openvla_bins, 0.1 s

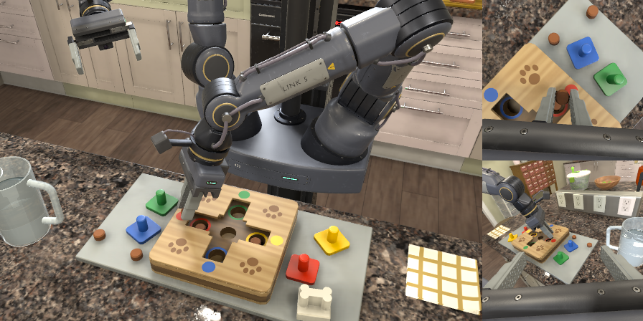R -275 -208 902, 33 82 -47, -94 28 -18, 110. L -102 88 807, -33 80 50, -32 -60 74, 20. Camera 662, -1 -78 -63

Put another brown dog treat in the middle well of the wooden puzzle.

128 128 128 128 128 128 255 141 130 126 128 122 124 0
